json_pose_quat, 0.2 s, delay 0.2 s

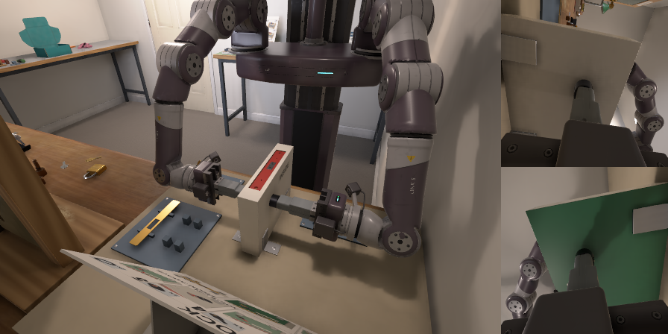R 477 -49 110, 7 100 0, 1 0 -100, 0. L 483 47 112, -8 -100 0, 0 0 100, 0. Base. Camera 892 139 491, -77 -31 -56, -36 93 -3
{"right": {"position": [0.477, -0.049, 0.110], "rotation": [0.707, -0.706, 0.023, -0.027], "gripper": 0.000}, "left": {"position": [0.483, 0.047, 0.112], "rotation": [0.706, 0.707, -0.030, -0.028], "gripper": 0.000}, "base": [0.000, 0.000, 0.000]}

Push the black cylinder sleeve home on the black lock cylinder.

{"right": {"position": [0.477, -0.039, 0.110]}, "left": {"position": [0.481, 0.032, 0.111], "rotation": [0.707, 0.706, -0.030, -0.028]}, "base": [0.000, 0.000, 0.001]}
